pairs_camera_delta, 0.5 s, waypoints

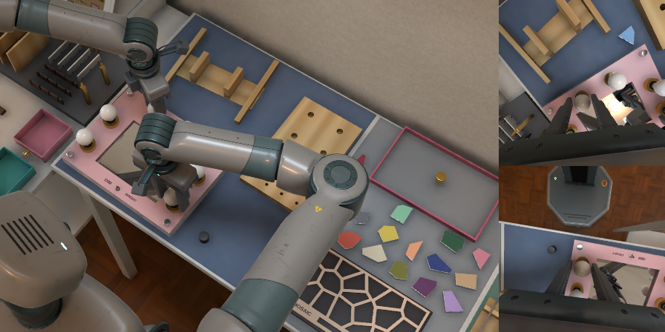R -163 69 1529, 2 48 88, -83 -49 28, 47. L -214 -129 1635, 2 47 88, 49 77 -41, 47. Base. Camera 2226, -2 -47 -88

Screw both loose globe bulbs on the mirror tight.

R: position x=-1 y=+0 z=-1 rotation rx=-0.5 ry=-16.6 rz=-30.4 | L: position x=+1 y=+0 z=+0 rotation rx=-0.6 ry=-13.8 rz=-25.7 | base forward=+0 left=+0 turn_left=+0.0
